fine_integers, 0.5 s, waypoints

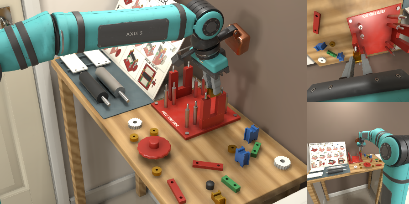R 740 -133 140, 24 -2 -97, 11 99 0, 21. Base. Camera -31 -902 837, 49 66 -57, 81 -59 0
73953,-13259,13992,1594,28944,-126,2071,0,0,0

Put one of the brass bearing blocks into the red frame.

74085,-13297,12588,1586,28994,-209,999,2,-18,-1
